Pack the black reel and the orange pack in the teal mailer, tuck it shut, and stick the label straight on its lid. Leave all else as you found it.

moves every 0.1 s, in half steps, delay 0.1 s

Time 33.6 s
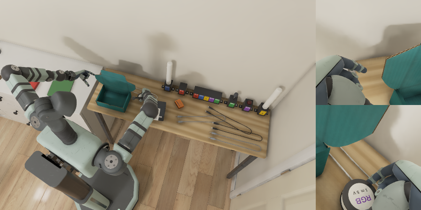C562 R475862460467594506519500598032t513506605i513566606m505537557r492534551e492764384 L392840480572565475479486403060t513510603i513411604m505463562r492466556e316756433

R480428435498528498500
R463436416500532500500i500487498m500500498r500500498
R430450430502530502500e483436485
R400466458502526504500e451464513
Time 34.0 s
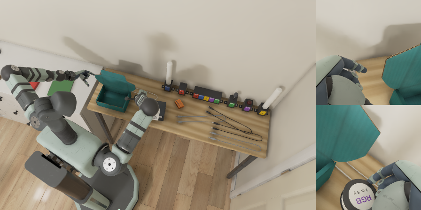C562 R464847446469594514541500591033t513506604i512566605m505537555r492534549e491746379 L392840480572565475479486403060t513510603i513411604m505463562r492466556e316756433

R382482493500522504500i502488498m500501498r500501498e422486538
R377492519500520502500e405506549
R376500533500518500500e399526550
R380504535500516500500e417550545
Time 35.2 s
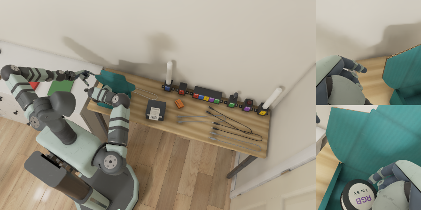C562 R416847458473594520560500580033t513506604i513565605m505538553r492536547e458764396 L392840480572565475479486403060t513510603i513411604m505463562r492466556e316756434

hold
hold
hold
hold
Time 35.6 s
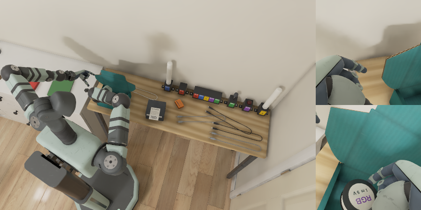C562 R416847458473594520560500580033t513506604i513565605m505538553r492536547e458764396 L392840480572565475480486403060t513510603i513411604m505463562r492466556e316756434

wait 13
Rt502512500
hold
hold
hold
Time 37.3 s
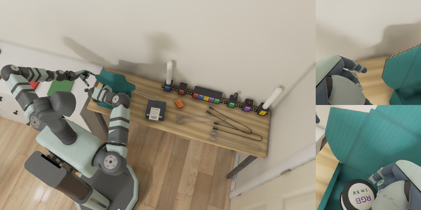C562 R416847458473594520560500580033t514506605i513565605m505538553r492536547e458764396 L392840480572565475479486403060t513510603i513411604m505463562r492466556e316756434

hold
hold
Rt500512499
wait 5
Rt499512500
hold
hold
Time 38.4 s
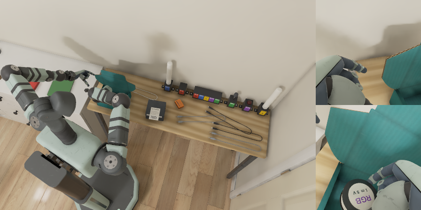C562 R416847458473594520560500580033t513506604i513565605m505538553r492536547e458764396 L392840480572565475479486403060t513510603i513411604m505463562r492466556e316756434

hold
hold
hold
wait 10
R502524502e506536502
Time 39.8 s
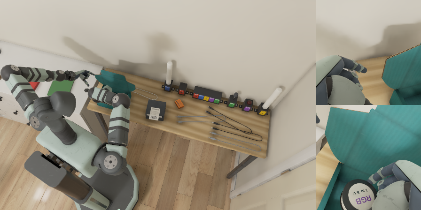C562 R416847458473594520560500580033t513506604i513565605m505538553r492536547e458764396 L392840480572565475479486403060t513510603i513411604m505463562r492466556e316756434

R504550506e510566507
R506564508500502502500e508576500
R506562508e508570498
R504556506e504568494
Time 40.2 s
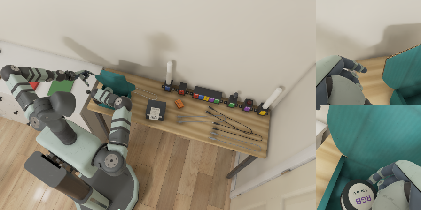C562 R417859460472594520560501580033t513506604i513565605m505538553r492536547e460778396 L392840480572565475479486403060t513510603i513411604m505463562r492466556e316756434

R504546504e498554494
R502536500e498540494
R500526498e496528496
R502514498e500520496
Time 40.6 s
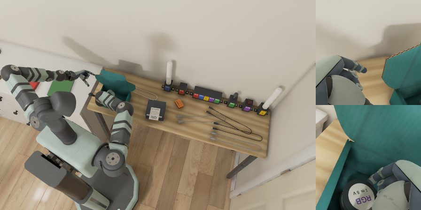C562 R417867461473594520561501580033t513506604i513565605m505538553r492536547e461787395 L392840480572565475479486403060t513510603i513411604m505463562r492466556e316756433

Rt502512500e498510498
hold
hold
hold
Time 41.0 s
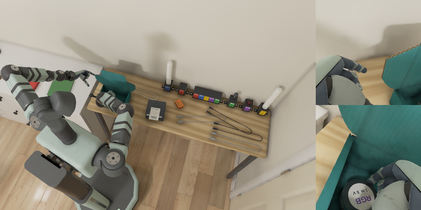C562 R418869461473594520561501580033t514505605i513565605m505538553r492536547e461788394 L392840480572565475479486403060t513510603i513411604m505463562r492466556e316756434

hold
hold
Rt500513499
R500498496
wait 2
Rt499512500
hold
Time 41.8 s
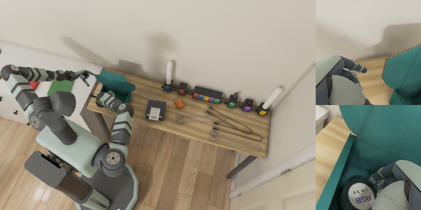C562 R417869461472594520561501580033t514506604i513566605m505538553r492536547e461788394 L392840480572565475479486403060t513510603i513411604m505463562r492466556e316756434

hold
hold
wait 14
Rt502512499
Rt501510500i500490499
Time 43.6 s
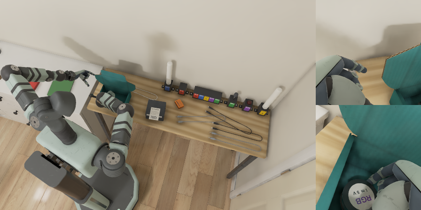C562 R418869461472594520561501580033t513506605i513566605m505538553r492536547e461788394 L392840480572565475479486403060t513510603i513411604m505463562r492466556e316756434

Rt500504500i500496500
R500500498t499500500i501500500
R500502498t500499500i501500500e498512498
R500502496i500501500e504518496
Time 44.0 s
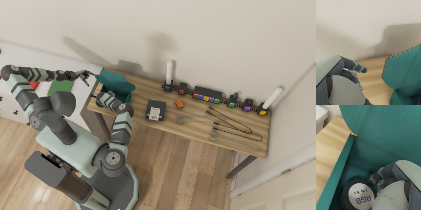C562 R417869461472594520560501580036t513504604i513567605m505538553r492536547e461789394 L392840480572565475479486403060t513510603i513411604m505463562r492466556e316756434

Rt500499500
Rt500498500i500502500
R502496498t499494500i500507500m500499502r500499502
Rt500492500i500512500m500499505r500499504
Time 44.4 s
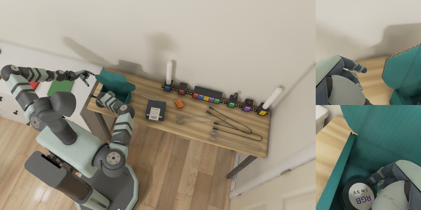C562 R417869461472594520561501580040t513501605i513570605m505537553r492535548e462790394 L392840480572565475479486403060t513510603i513411604m505463562r492466556e316756433

R500494496t500492500i500511500m500499506r500498505
R500494496t500497500m500500505r500499505
R500490498m500500504r500500504
R500484498t500502500m500500503
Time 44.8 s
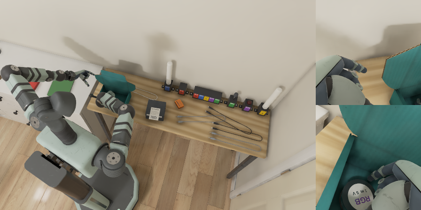C562 R417868461472594520561501580051t513495605i513581605m505537560r492534554e462790394 L392840480572565475479486403060t513510603i513411604m505463562r492466556e316756433

R500470496t500502500
R504454496r500500501
R525440483500504500500
R550428469502508502500
